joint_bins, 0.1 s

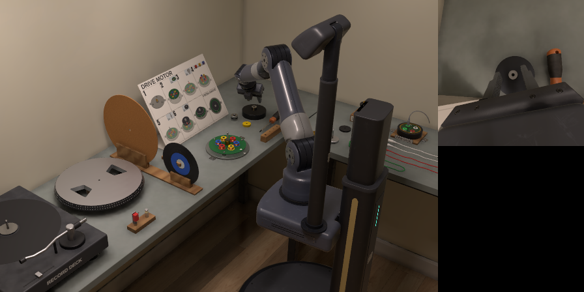R joints 37 50 68 -40 41 -111, 520 -457 83, 11 -60 -80, -98 -18 0, 44. Torso joints 428. Base. Camera -624 1637 1261, 46 -72 -51, -84 -54 0

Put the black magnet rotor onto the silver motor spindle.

128 131 128 125 126 132 101 128 128 128 128
